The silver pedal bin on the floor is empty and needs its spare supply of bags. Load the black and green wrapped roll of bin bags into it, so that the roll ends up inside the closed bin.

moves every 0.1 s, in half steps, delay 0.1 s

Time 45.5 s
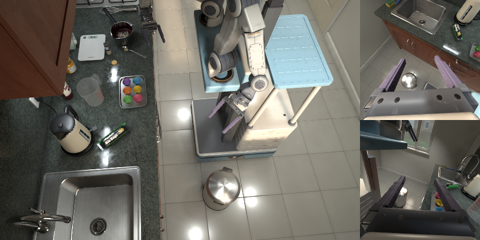C563 R468770506533510406407486465080e472695558 L539749369443573462437491577080e554647437

hold
R506502502503502500500 L500504500501502496500
R516506506510504498500 L499508499502506489493
R529510512518506497500 L494518498504512477500
R545516518527508497500 L493526496505518464494
R558520525535512496500 L493532493506524454500
R569522531538514496500 L497536492503528449493
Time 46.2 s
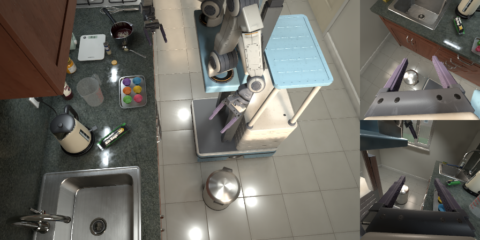C563 R473772508530519407406490468080e476689561 L538752369451581468441496581067e552647437

R574522534540514498500 L499542492501534448500
R577522534540514498500 L502548494501538448491
R578520532540514498500 L507556498501544448500
R577520528540514500500 L513562501503550449490
R568516523536512502500 L517568505503556449500
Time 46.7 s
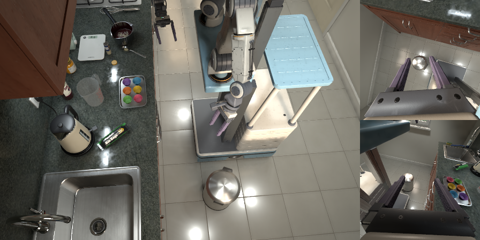C563 R487776514521542412403499476080e488676564 L538761368476595478464512593042e551647431

R555512516529510504500 L522572506504562450489
R538508512520508502500 L526578510507568453500
R520504507511504502500 L529582512510572455488
R509502502 L532586515514576457500
L535590518517578459490
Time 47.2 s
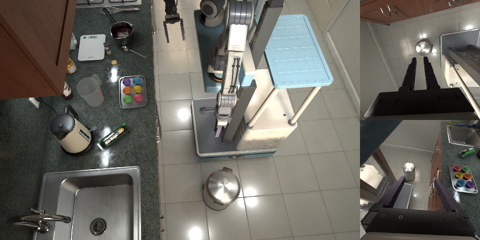C563 R496778517515556418402501482080e494670564 L542774370498599487506513599018e548650419

L537592519522580460500
L538592520523580462494
L540592522526580462500
L540592522527580463500
L542594521529580464500
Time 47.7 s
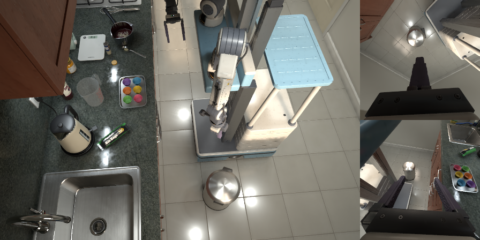C563 R496778517515557419402501482080e495669564 L550794374523597497560489579000e539663395

L542596521530578463500
L542598521530578463500
L542598521529578464500
L544598523527576463500
L544598523527574463500
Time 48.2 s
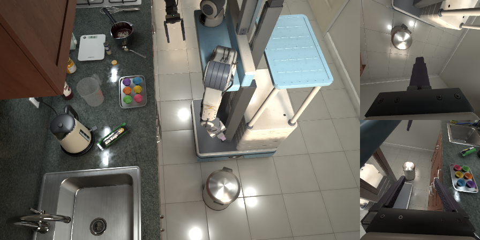C563 R496778517515557419402501482080e495669564 L559813379545589499584458535000e528685377

L544598523526572462500
L544598523526572462500
L544598526526570462500
L544598526524568460500
L544596526523566459500
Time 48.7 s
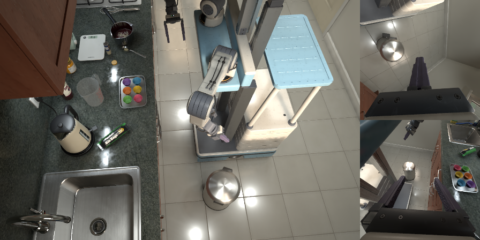C563 R496778517515557419402501482080e495669564 L567830383562577488577437490000e518711370

L543594524523564459500
L538584523522556460500
L531570519516546466500
L522548514511532475500
L513526509
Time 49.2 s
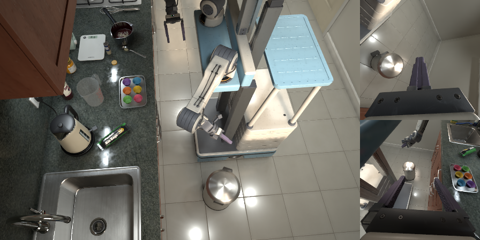C563 R496778517515557419402501482080e495669564 L575849388574561470543424452000e508749375

hold
hold
hold
hold
R500502500 L500502500
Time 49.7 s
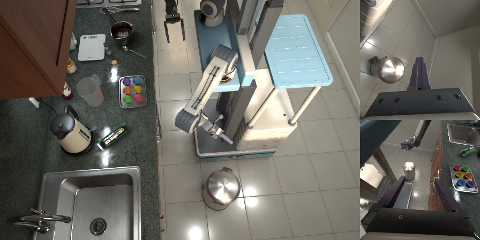C563 R496778517515557419402501482080e495669564 L576851388574558467537423448000e507752376

R500510500e500510500 L500510500e501508499
R500520500e500520500 L500520500e501518499
R500532500e501532499 L500532500e501532499
R500542500e503544500 L500544500e501542499
R500554500e499554501 L500554500e500554500
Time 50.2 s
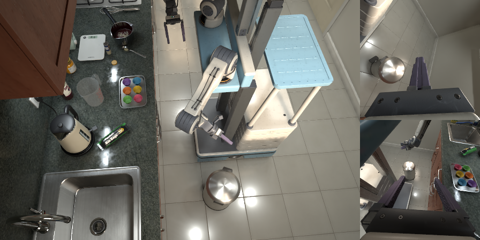C563 R496782517515557419402501482080e494674564 L576854388574558467537423448000e508756376

R500566500e493564505 L500566500e501564501
R500570500e490568505 L500570500e501568501
R500566500e495566503 L500566500e501564501
R500562500e499560501 L500562500e500560500
R500558500e500558500 L500558500e500558500
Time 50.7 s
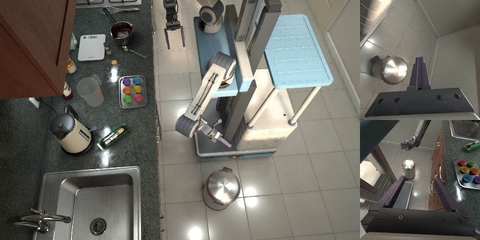C563 R496793517515557419402501482080e493684565 L576866388574558467537423448000e508766377

R500560500e499558501 L500558500e500558500
R500556500e500556500 L500556500e500556500
R500554500e503554500 L500554500e500554500
R500556500e501556499 L500556500e500556500
R501556501e503556500 L500556500e501556499
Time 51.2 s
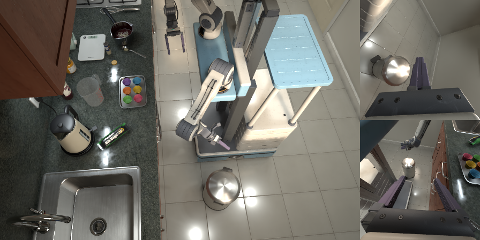C563 R496805517515557419402501482080e493697565 L576878388574558467537423448000e508780377

R501558501e500558500 L500558500e501558499
R500556500e500556500 L500556500e501556499
R500554500e501554499 L500554500e500554500
R500556500e500556500 L500556500e500556500
R500558500e500558500 L500558500e500556500
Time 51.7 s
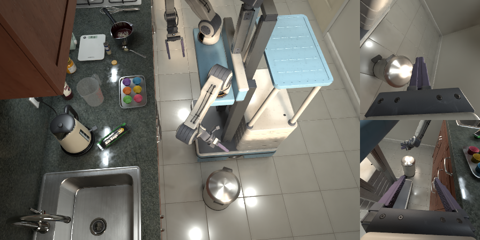C563 R496815517515557419402501482080e493706565 L576888388574558467537423448000e508788377

R500558500e500558500 L500558500e500558500
R500558500e500558500 L500558500e500558500
R500556500e501556499 L500556500e500556500
R500556500e501556499 L500556500e500556500
R500558500e500558500 L500558500e500556500
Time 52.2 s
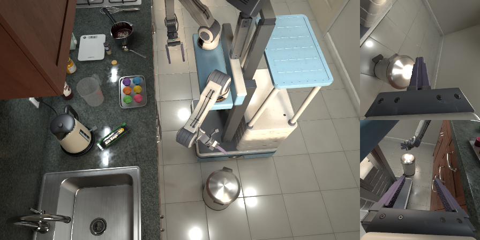C563 R496828517515557419402501482080e493719565 L576900388574558467537423448000e508802377

R500558500e500558500 L500558500e500556500
R500558500e500558500 L500558500e500558500
R500554500e504554498 L500554500e499554499
R500546500e510548495 L500546500e500548497
R500536500e511538494 L500536500e498538496
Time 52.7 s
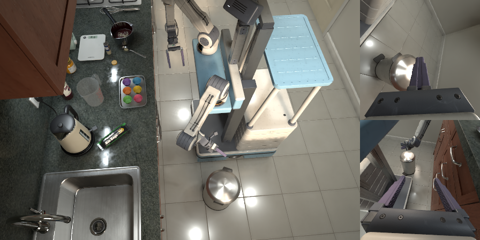C563 R496838517515557419402501482080e493729565 L576910388574558467537423448000e508811377

R500524500 L500524500
hold
hold
hold
hold
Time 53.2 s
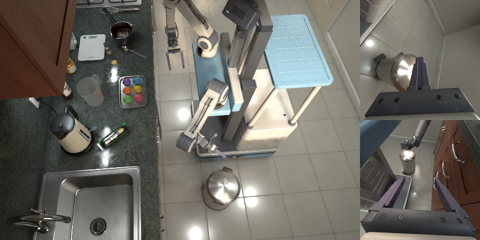C563 R496842517515557419402501482080e495733564 L576915388574558467537423448000e508816376

hold
hold
R500504500 L500504500
R500512500e501512499 L500512500e501512499
R500524500e503524500 L500524500e501524499
